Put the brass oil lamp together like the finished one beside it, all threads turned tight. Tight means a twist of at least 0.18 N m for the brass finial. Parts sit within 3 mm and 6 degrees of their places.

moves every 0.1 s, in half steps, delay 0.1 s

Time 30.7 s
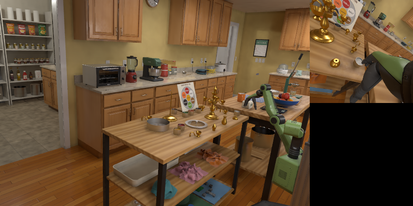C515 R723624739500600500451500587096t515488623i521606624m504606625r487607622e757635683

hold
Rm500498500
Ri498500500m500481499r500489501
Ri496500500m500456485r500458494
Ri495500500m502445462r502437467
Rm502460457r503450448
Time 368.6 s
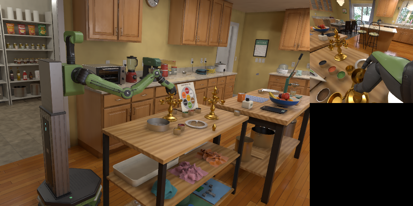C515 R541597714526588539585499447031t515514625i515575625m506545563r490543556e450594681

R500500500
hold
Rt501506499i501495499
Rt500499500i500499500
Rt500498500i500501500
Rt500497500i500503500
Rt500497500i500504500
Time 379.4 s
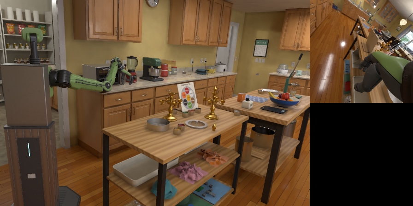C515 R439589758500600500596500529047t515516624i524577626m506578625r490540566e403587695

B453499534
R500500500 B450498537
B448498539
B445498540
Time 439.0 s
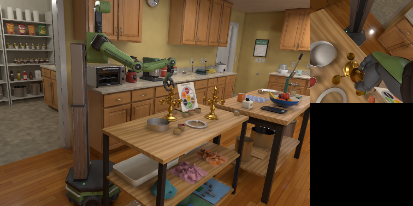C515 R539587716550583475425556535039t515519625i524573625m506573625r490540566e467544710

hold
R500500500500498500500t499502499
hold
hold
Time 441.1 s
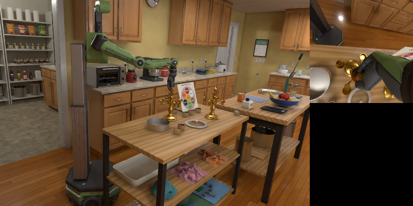C515 R540587716510581442488559580027t515523624i524564625m507567626r490541561e471535711

R509498496502580496500t500509498i499495499
R508498494504580495500t501509498r500501497
R507498492504580495500m500491497
R507500490503580498500r500501498
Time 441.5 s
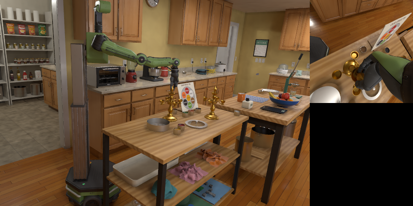C515 R540587717480582446535557574027t515524624i524564625m506567626r490541558e474529709

R506498488504580499500
R503498488504582499500
R502500486504582499500i499494498r499501499
R499500486504580499500
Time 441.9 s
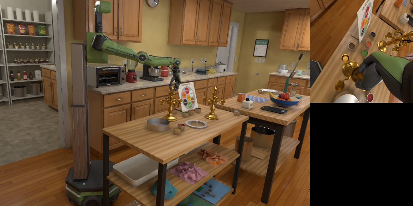C515 R541587717456584467571555545027t515524624i524564626m506568626r490542556e475525707

R498500484504580499500
R496500485503580500500
R494500485504582502500
R491500484504580502500
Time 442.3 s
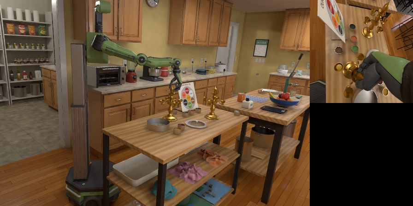C515 R542587716447585498585553501027t515525624i524564625m507568626r489543556e474529704

R489500486502580503500
R488500487502580503500
R486500488502580503500
R484500489502580506500
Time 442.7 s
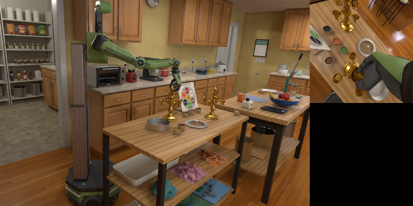C515 R542587715454584530572554457027t516525624i524565625m507568626r489543556e472536702

R483500490502580506500
R482500493502580506500t499507499m499490496
R482500496501580504500
R480500497499580506500
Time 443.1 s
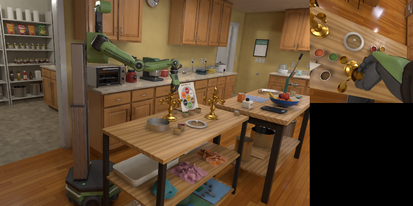C515 R542587714476583551537556426027t517524624i524565625m506567626r489543556e470541701

R480500500499580506500
R481500502499580506500t497508498
R481498504499580506500
R482498506499580506500
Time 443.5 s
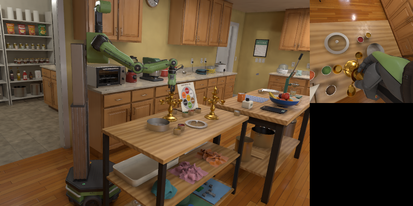C515 R542587714506582557489557419027t517524624i524564625m506566626r489543556e467545701

R482498509498580504500
R483498510498580504500
R486498511498574504500
R488498511498548504500i499496499
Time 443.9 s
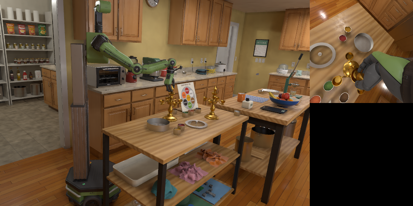C515 R541587713534583544446556437027t516523624i524564625m506566626r489543556e466547703

R492498509
hold
hold
Rt499504499i500498499m500496498
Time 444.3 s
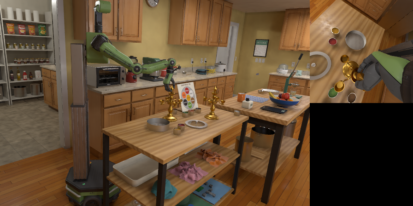C515 R540587714542584535433554450027t516523624i524564625m506566626r489543556e466547704

Rt500501500i501500500m500499500
Rt500499500i500502500m500501500
Rt500497500i499503500m500503500
Rt499496500i499503500m500504500
Rt499496500i500503500m500504500
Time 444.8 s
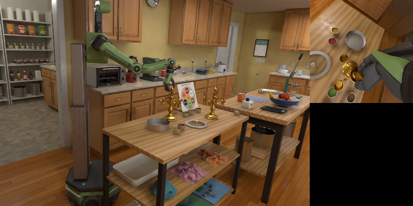C515 R540587714542584535433554450033t516521624i524568625m506569626r489543556e466547704

Rt500499500i500502500
Rt500501500
R500500500502476499500t500502500i500504500m500502500r500498504
R503500498503432498500r501497506
R506500495503398498500r501498508
